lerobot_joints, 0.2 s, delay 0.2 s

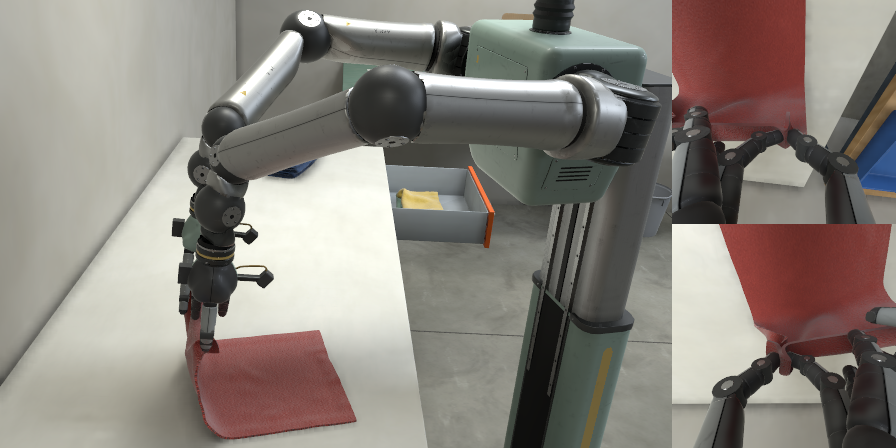R joints 99 8 -126 70 -56 14 73, 646 -81 974, 11 1 -99, 13 99 2, 2, tips 0 -12 146, 23 78 145, 0 7 147, -23 78 145. L joints 100 11 -126 73 -56 13 58, 645 99 977, 11 0 -99, 11 99 1, 1, tips 0 12 144, 23 -88 140, 0 -7 143, -23 -78 145. Torso joints 856. Base. Camera 686 1075 1625, -23 -88 -41, -97 23 5
{"right_j1.pos": 98.7, "right_j2.pos": 8.3, "right_j3.pos": -126.0, "right_j4.pos": 70.1, "right_j5.pos": -56.3, "right_j6.pos": 13.8, "right_j7.pos": 72.7, "right_grip.pos": 1, "right_thumb_x.pos": 0.0, "right_thumb_y.pos": -12.1, "right_thumb_z.pos": 145.7, "right_index_x.pos": 23.0, "right_index_y.pos": 77.7, "right_index_z.pos": 145.3, "right_middle_x.pos": 0.0, "right_middle_y.pos": 7.3, "right_middle_z.pos": 146.9, "right_ring_x.pos": -23.0, "right_ring_y.pos": 77.6, "right_ring_z.pos": 145.4, "left_j1.pos": 99.7, "left_j2.pos": 10.7, "left_j3.pos": -126.2, "left_j4.pos": 72.7, "left_j5.pos": -56.2, "left_j6.pos": 12.7, "left_j7.pos": 58.4, "left_grip.pos": 1, "left_thumb_x.pos": 0.0, "left_thumb_y.pos": 11.6, "left_thumb_z.pos": 143.9, "left_index_x.pos": 23.0, "left_index_y.pos": -88.4, "left_index_z.pos": 140.5, "left_middle_x.pos": 0.0, "left_middle_y.pos": -7.1, "left_middle_z.pos": 143.1, "left_ring_x.pos": -23.0, "left_ring_y.pos": -77.9, "left_ring_z.pos": 145.0, "t1.pos": 855.7, "forward.pos": 0.0, "left.pos": 0.0, "turn_left.pos": 0.0}

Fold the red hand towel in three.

{"right_j1.pos": 94.1, "right_j2.pos": 5.7, "right_j3.pos": -126.1, "right_j4.pos": 61.4, "right_j5.pos": -55.4, "right_j6.pos": 12.9, "right_j7.pos": 68.3, "right_grip.pos": 0, "right_thumb_x.pos": 0.0, "right_thumb_y.pos": 16.7, "right_thumb_z.pos": 129.2, "right_index_x.pos": 23.0, "right_index_y.pos": 78.0, "right_index_z.pos": 145.2, "right_middle_x.pos": 0.0, "right_middle_y.pos": -33.2, "right_middle_z.pos": 118.0, "right_ring_x.pos": -23.0, "right_ring_y.pos": 77.8, "right_ring_z.pos": 144.6, "left_j1.pos": 94.8, "left_j2.pos": 8.1, "left_j3.pos": -125.9, "left_j4.pos": 63.8, "left_j5.pos": -55.6, "left_j6.pos": 11.8, "left_j7.pos": 53.8, "left_grip.pos": 0, "left_thumb_x.pos": 0.0, "left_thumb_y.pos": -11.9, "left_thumb_z.pos": 131.0, "left_index_x.pos": 23.0, "left_index_y.pos": -88.1, "left_index_z.pos": 140.7, "left_middle_x.pos": 0.0, "left_middle_y.pos": 23.9, "left_middle_z.pos": 124.2, "left_ring_x.pos": -23.0, "left_ring_y.pos": -77.8, "left_ring_z.pos": 145.1, "t1.pos": 856.8, "forward.pos": 0.1, "left.pos": 0.1, "turn_left.pos": 0.0}
